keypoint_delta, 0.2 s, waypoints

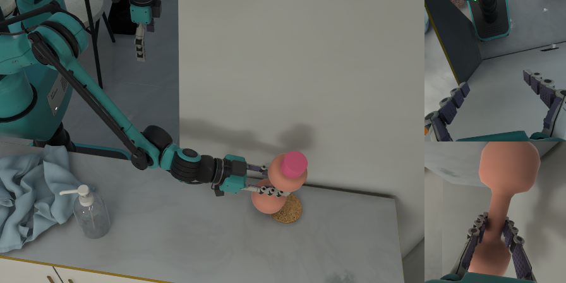R 231 1000 608, 97 26 -2, 5 -14 99, 32. L -144 919 1012, 0 100 0, 12 0 99, 116. Camera 1156, 4 81 59, 100 -5 0

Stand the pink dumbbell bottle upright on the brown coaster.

R532519508507471521500483500 L500500500
